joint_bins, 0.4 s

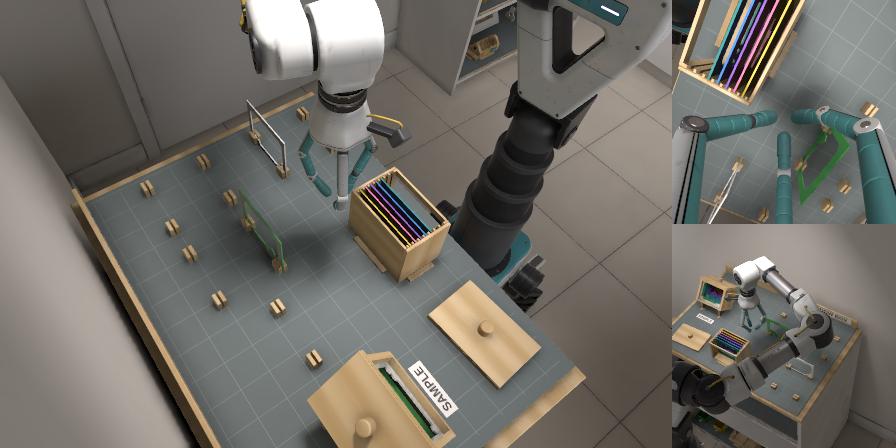R joints 109 41 -98 102 -78 90 -110, 484 -105 1002, -1 0 -100, 99 -16 -1, 18, tips 0 -15 199, 13 8 200, -13 8 199. Torso joints 322. Base. Camera 839 218 1656, -40 -36 -84, -71 70 4

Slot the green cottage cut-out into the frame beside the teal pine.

117 134 127 85 119 128 78 25 128 128 128 128 128 128 128 128 128 128 128 128 128
